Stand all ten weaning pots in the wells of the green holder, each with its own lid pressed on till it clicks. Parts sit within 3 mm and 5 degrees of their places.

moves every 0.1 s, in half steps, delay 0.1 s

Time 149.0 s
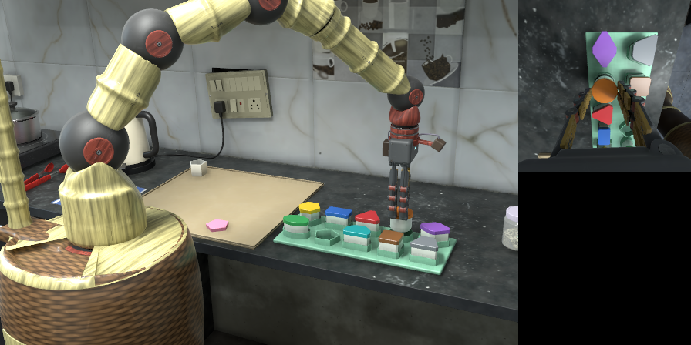C521 R579652587500600500457500410054e497524556

R496512498
R498518500
R498522500
R496522500
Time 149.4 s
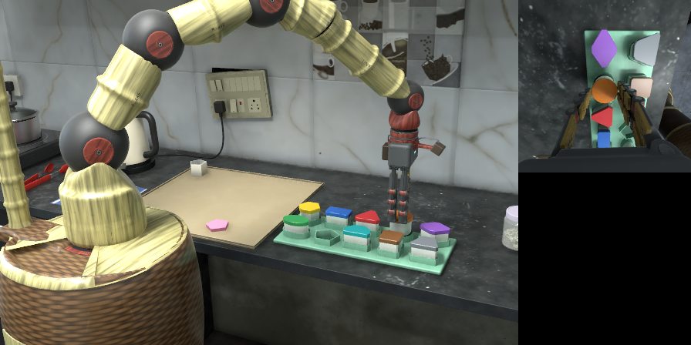C521 R579656587500600500457500410054e499526557

R496516498
R496506498
R496502498
hold
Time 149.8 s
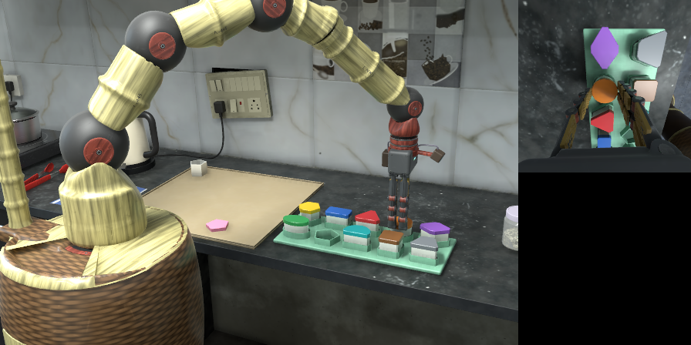C521 R579659587500600500457500410054e499527557

hold
R496500498500500500516
R496496498
hold
hold
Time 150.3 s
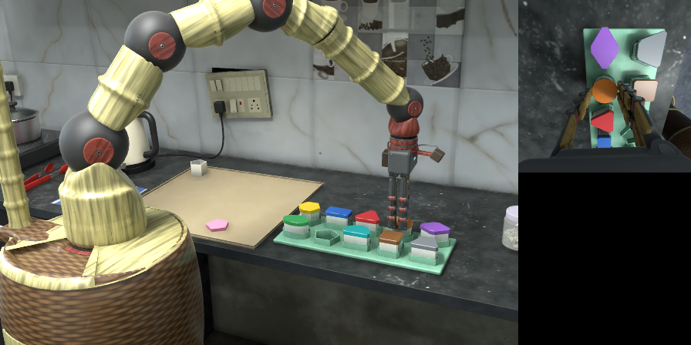C521 R579659587500600500457500410054e499527557

hold
hold
hold
hold
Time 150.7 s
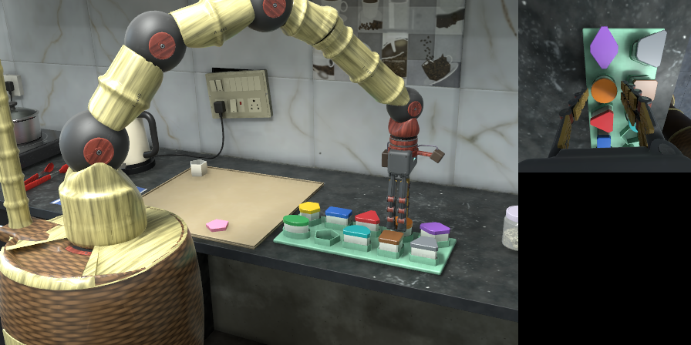C521 R579659587500600500457500410070e499527557

hold
R496488500
R490478501500498500500
R470466507500494500500
R447462513500492500500
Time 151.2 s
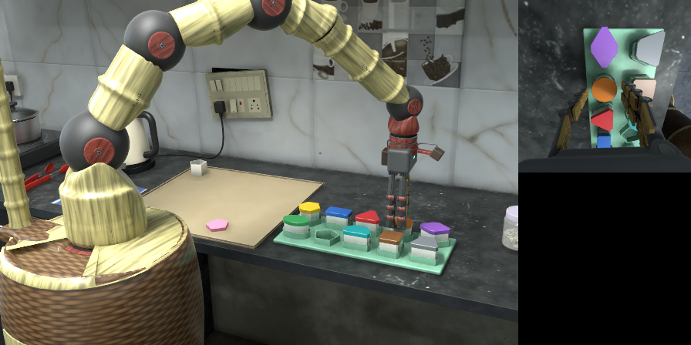C521 R578656587500600500458500409070e497524557

R418468521500488500500
R392480528500484500500
R376490531500482502500
R372492531500482502500
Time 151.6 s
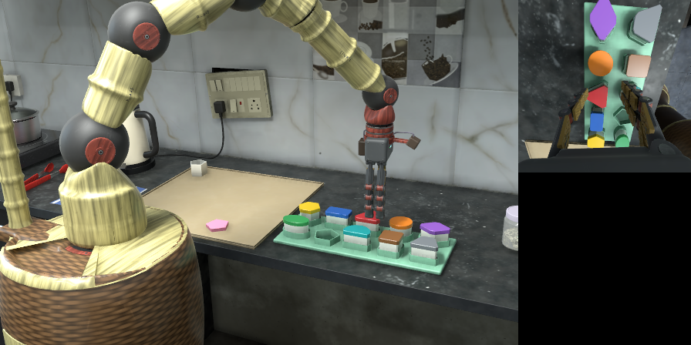C521 R559651592501600500467500406070e484513559

R370496532500482502500
R368498534500482502500
R368498534500482502500
R370496534500482502500
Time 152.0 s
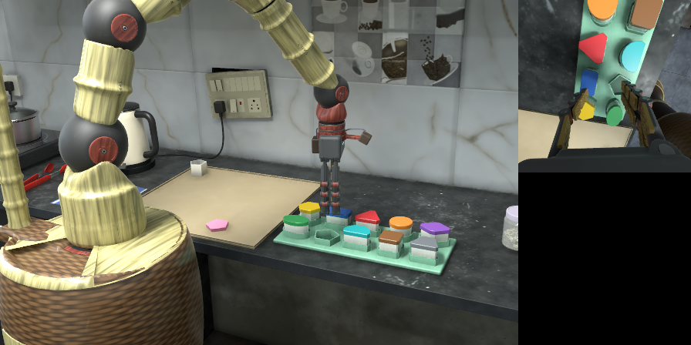C521 R532651600501600500479500402070e469505561

R370496532500482502500
R370496532500482502500
R370500534500482502500
R370502534500482502500
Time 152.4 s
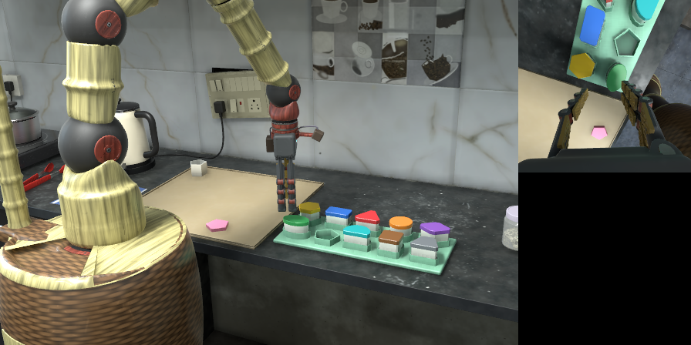C521 R504651607501600500493500400070e454499563

R372512531500482504500
R376520531500482504500
R390532528500484502500
R406536524502484502500
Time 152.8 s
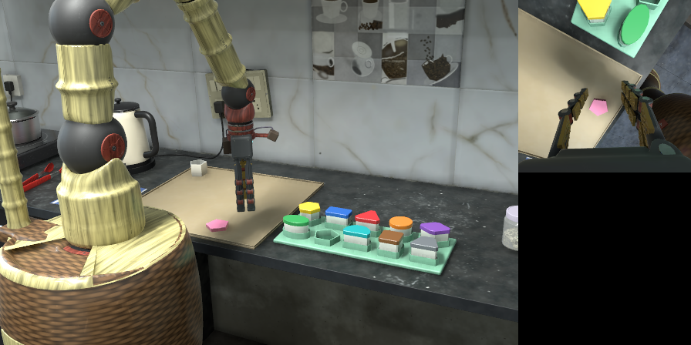C521 R478655615501600499506499400070e444499568

R429536516502486504500
R451530510502490504500
R474522506
R488514503500498502500
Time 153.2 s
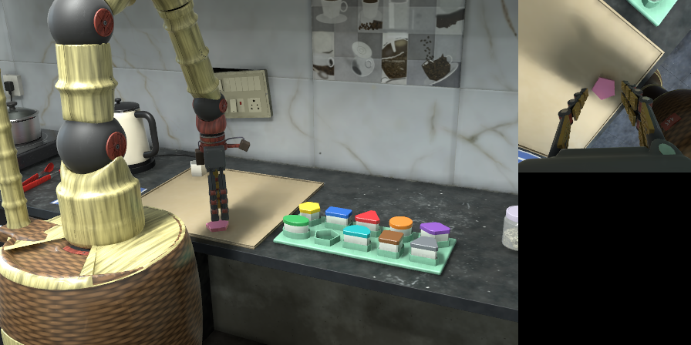C521 R464662618501600500514500401070e440502574

hold
hold
hold
hold
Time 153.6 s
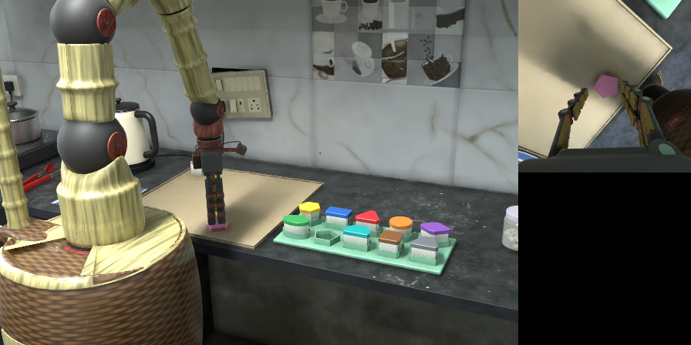C521 R463664619500600500515500401070e441503575

hold
R502498498
R504500496
hold
hold
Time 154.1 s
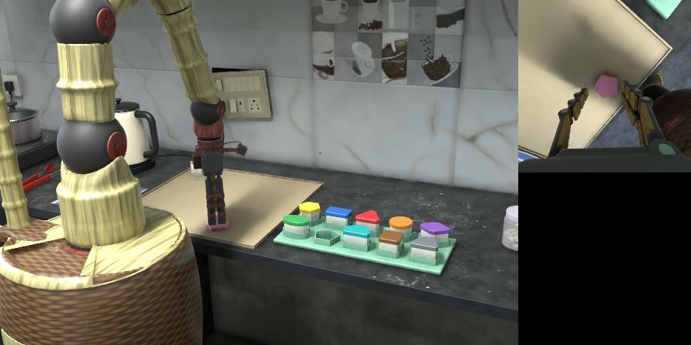C521 R463664619500600500515500401070e441503575

hold
R502502498
R504508498
R506516495
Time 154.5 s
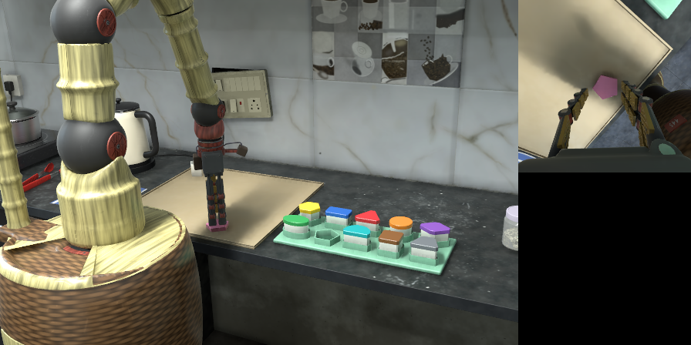C521 R464665619500600500515500401070e442504576

R504520496
R502516498
R500508500
R500502498
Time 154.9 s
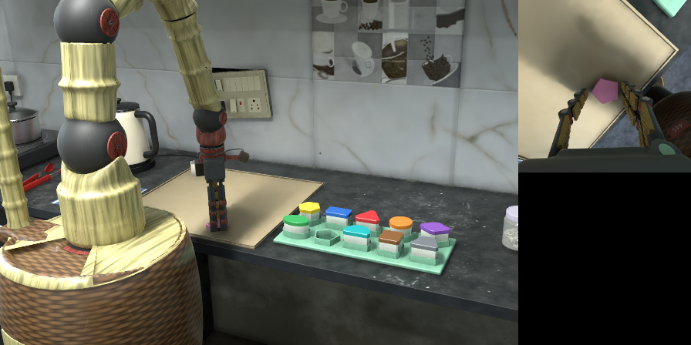C521 R464669619500600500515500401070e443506578

hold
hold
hold
R500498498502500500477
hold
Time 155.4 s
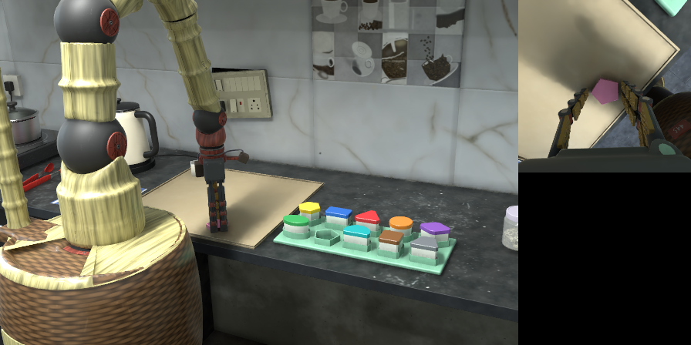C521 R464670618500600500515500401070e443506578

R502496496500500500500
hold
hold
R500498498
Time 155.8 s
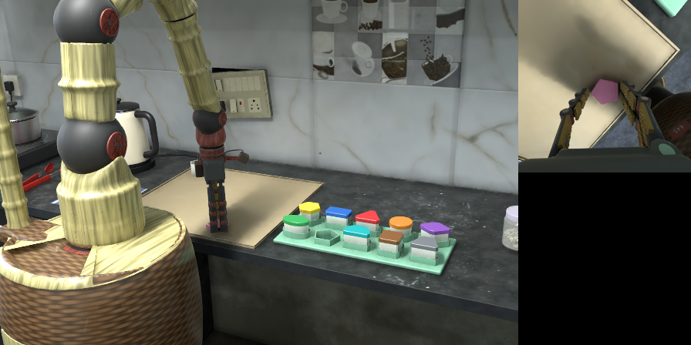C521 R464669618500600500515500401060e443506578

hold
hold
hold
hold
